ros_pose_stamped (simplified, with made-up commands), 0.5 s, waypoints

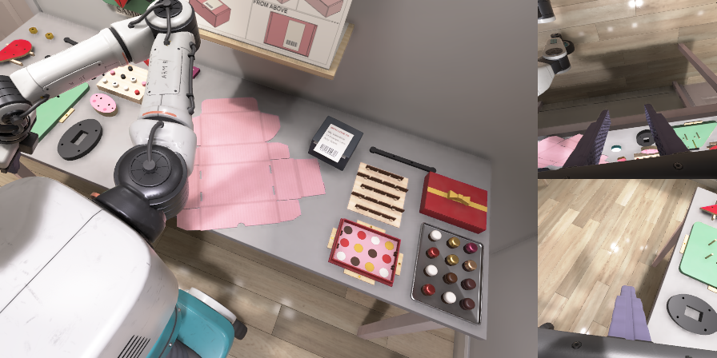R 465 -175 974, 44 22 -87, 44 -90 0, 0. L 431 72 974, 8 -53 -85, 99 15 0, 58. Base. Camera -173 -123 1601, 20 -46 -87, -86 -50 7
right_pose: {position: {x: 0.4652, y: -0.1747, z: 0.9743}, orientation: {x: -0.941, y: -0.220, z: -0.250, w: 0.058}}
right_gripper: {position: 0.0000}
left_pose: {position: {x: 0.4314, y: 0.0722, z: 0.9739}, orientation: {x: 0.625, y: 0.730, z: -0.180, w: 0.211}}
left_gripper: {position: 0.0579}
base: {forward: 0.0000, left: 0.0000, turn_left: 0.000}

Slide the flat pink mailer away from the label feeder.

right_pose: {position: {x: 0.4635, y: -0.1747, z: 0.9754}, orientation: {x: -0.941, y: -0.220, z: -0.252, w: 0.058}}
right_gripper: {position: 0.0005}
left_pose: {position: {x: 0.4298, y: 0.0722, z: 0.9749}, orientation: {x: 0.625, y: 0.729, z: -0.179, w: 0.212}}
base: {forward: -0.0015, left: 0.0000, turn_left: -0.070}
